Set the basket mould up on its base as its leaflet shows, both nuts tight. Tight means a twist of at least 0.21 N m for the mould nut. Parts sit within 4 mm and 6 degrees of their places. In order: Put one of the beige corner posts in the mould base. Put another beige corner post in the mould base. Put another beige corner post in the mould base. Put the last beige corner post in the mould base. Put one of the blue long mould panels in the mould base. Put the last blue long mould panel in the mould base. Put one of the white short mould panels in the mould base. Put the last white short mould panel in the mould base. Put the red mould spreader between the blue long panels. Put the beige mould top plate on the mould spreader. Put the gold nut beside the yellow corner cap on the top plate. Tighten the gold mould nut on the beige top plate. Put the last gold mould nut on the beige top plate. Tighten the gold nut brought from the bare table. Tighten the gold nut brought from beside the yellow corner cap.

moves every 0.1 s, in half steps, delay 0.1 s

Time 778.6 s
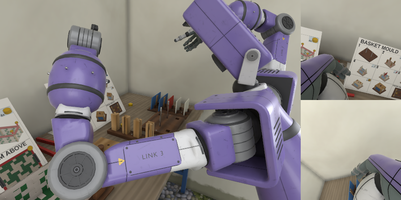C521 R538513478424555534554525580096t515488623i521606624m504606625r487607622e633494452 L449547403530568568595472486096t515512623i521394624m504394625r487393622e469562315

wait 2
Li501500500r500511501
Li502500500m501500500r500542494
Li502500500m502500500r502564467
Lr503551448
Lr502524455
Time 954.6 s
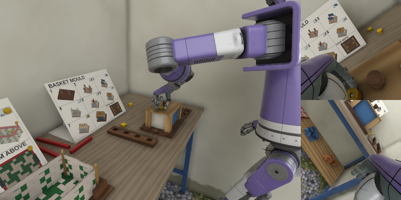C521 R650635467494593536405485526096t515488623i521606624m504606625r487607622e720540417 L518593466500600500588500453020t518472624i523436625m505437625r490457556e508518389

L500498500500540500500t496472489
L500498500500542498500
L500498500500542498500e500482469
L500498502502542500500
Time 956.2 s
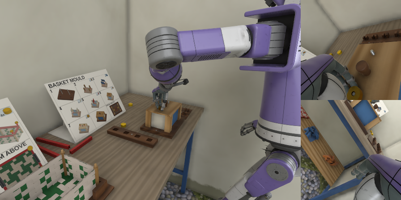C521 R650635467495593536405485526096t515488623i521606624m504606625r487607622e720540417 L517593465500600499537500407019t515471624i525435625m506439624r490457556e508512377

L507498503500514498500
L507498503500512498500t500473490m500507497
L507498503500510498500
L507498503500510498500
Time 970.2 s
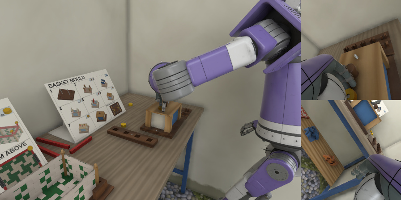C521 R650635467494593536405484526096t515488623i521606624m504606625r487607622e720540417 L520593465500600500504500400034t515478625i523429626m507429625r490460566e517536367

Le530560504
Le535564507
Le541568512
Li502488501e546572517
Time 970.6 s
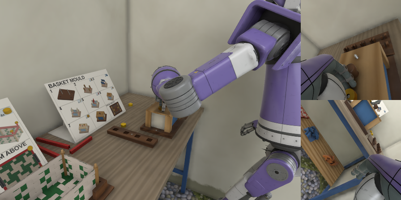C521 R650635467494593536405484526096t515488623i521606624m504606625r487607622e720540417 L519593465500600500504500400034t515478625i524430625m507429625r490460566e524547367

Le553574522
Le558576529
Le562572536
Li501489500e554560537
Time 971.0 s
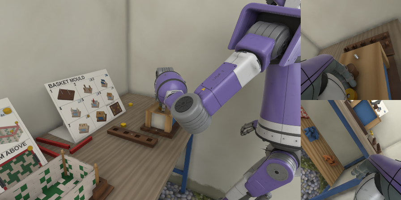C521 R650635467495593536405485526096t515488623i521606624m504606625r487607622e720540417 L519593465500600500504500400034t515478625i524429626m507429625r490460566e535562371

hold
hold
hold
L500496508i502488501
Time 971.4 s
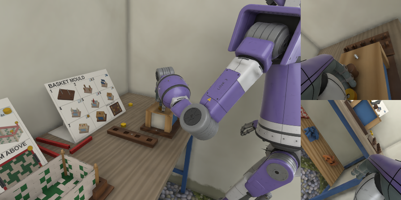C521 R650635467494593536405484526096t515488623i521606624m504606625r487607622e720540417 L519593465500600500504500400034t515478625i524430625m507429625r490460566e539565373

L491484504
L482468499
L475464479500494500500e490488490
L473472450498486500500i500502500
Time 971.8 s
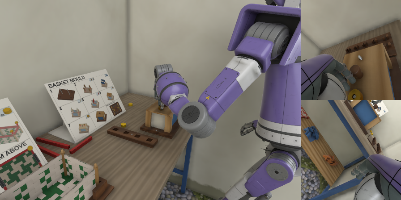C521 R650635467494593536405485526096t515488623i521606624m504606625r487607622e720540417 L516588464500600500505500400040t515478625i525418626m507429625r490460566e537564373

L469494415498476500500i499509499
L465510392500470500500i498510499
L464520379500466500500e556486397
L462518379500466500500e566490411
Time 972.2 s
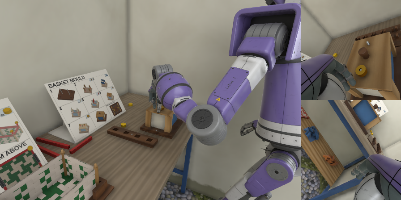C521 R650635467494593536405484526096t515488623i521606624m504606625r487607622e720540417 L510589443500600500525500403035t515478625i524428625m507429625r490460566e544561355

L462520379498464500500i500501500e571492424
L462522377498464500500e573492434
L462522375498464500500e573492445
L462522377498466500500e569494456
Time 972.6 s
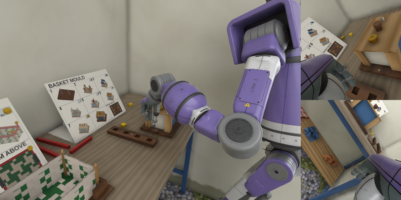C521 R650635467494593536405485526096t515488623i521606624m504606625r487607622e720540417 L502593418500600500548500412034t515478625i524429625m507429625r490460566e559559341

L460522375498464500500
L462520379498464502500
L462520379498464502500
L462522377498466500500
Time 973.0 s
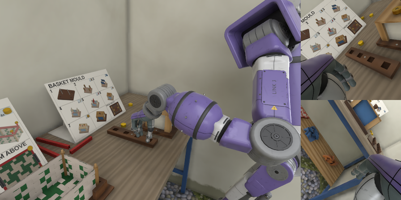C521 R650635467494593536405484526096t515488623i521606624m504606625r487607622e720540417 L494597393500600500569500427034t515478625i524429625m507429625r490460566e571557335

L460522377500466500500
L462520379500466500500
L462520377498464500500
L462520379498464502500
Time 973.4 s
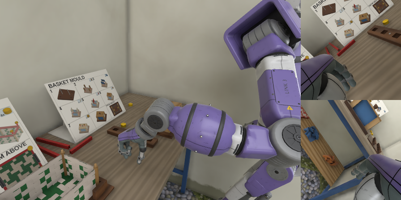C521 R650635467494593536405485526096t515488623i521606624m504606625r487607622e720540417 L486601367501600500584499446034t515478625i524429625m507429625r490460566e576556333

L462520379498464502500
L462520377498464500500
L460520379498464500500
L460520379498466500500
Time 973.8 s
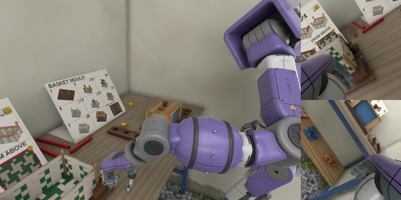C521 R650635467494593536405484526096t515488623i521606624m504606625r487607622e720540417 L479605341501600500595499470034t515478625i524429625m507429625r490460566e574555332

L462520379498466502500
L461520381498466502500
L462518385498466502500
L465516394498468500500
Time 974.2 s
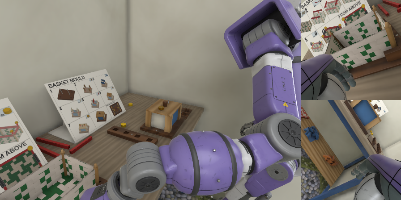C521 R650635467494593536405484526096t515488623i521606624m504606625r487607622e720540417 L471609316501600500600499494034t515478625i524429625m507429625r490460566e565552332

L474512422498476500500
L481508450498486500500
L490504476498494502500
hold
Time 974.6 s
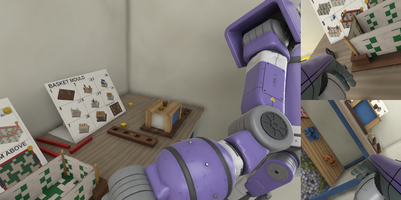C521 R650635467494593536405485526096t515488623i521606624m504606625r487607622e720540417 L468611304502600500600498505034t515478625i524429625m507429625r490460566e558550333

hold
hold
L500512500t500504500i500495500m500496500
L502526498
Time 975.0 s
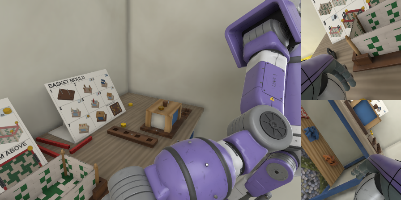C521 R650635467494593536405485526096t515488623i521606624m504606625r487607622e720540417 L468612304501600499600499506036t515479625i524428625m507428625r490460566e557550333

L505538497
L507544497502498500500i500499500
L504542499
L504534499
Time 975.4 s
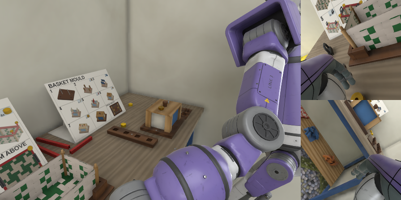C521 R650635467494593536405485526096t515488623i521606624m504606625r487607622e720540417 L469620304501600500600499506042t515482625i524424625m507425625r490460566e555552336

L502518498
hold
hold
L500500500t500496500i500503500m500503500
Lt500494500i500505500m500505500
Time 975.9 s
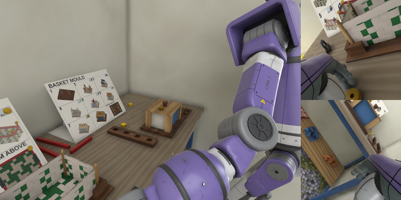C521 R650635467494593536405485526096t515488623i521606624m504606625r487607622e720540417 L469623304501600500600499506041t515481625i524425625m507425625r490460566e554552337

Lt500494500
Lt500494500i500505500m500505500
Lt500495500i500505500m500505500
Lt500495500i500505500m500505500
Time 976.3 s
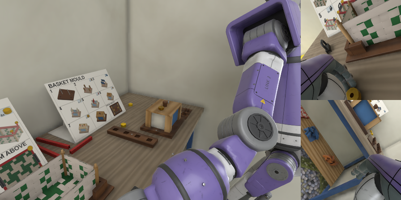C521 R650635467494593536405485526096t515488623i521606624m504606625r487607622e720540417 L469623304501600500600499506028t515474625i524431625m507432625r490460566e554552337

Lt500495500i500505500m500505500
Lt500499500i500505500m500501500
Lt501495498i500501499m499502499
Lt501488497i499504499m499504498r500500498
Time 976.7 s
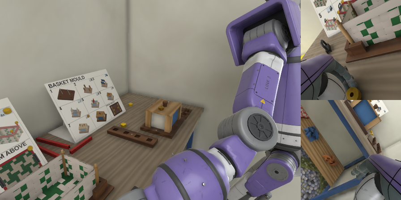C521 R650635467494593536405485526096t515488623i521606624m504606625r487607622e720540417 L469623304501600500600499506024t515473625i524434626m507434625r490460566e554552337

Lt502481494i499506498m499507497r500500497
Li499508498m500508497
L500498500i499510497r500500497
L500484500r500500497
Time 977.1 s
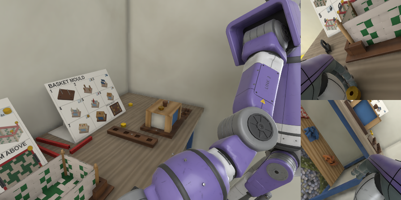C521 R650635467494593536405485526096t515488623i521606624m504606625r487607622e720540417 L469623304501600500600499506021t515470624i524433625m506435625r490460563e554552337

L500466502m500508497
L501446516r500500497
L503432537
L508422565
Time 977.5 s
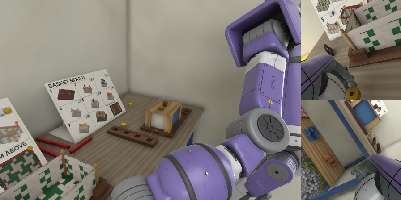C521 R650635467494593536405485526096t515488623i521606624m504606625r487607622e720540417 L469613307501600500600499506021t515470624i524434625m506435625r490460559e561551333

L511416585t501484495r500499497e551506487
L510412598
L510410601
L511418604500498500500r500499499
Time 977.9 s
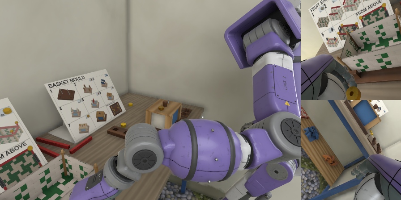C521 R650635467494593536405485526096t515488623i521606624m504606625r487607622e720540417 L471597323500600500600500507021t515470624i524434625m506435625r490459557e568552331

L514424608
L519436617
L522452622
L525468629502500498500
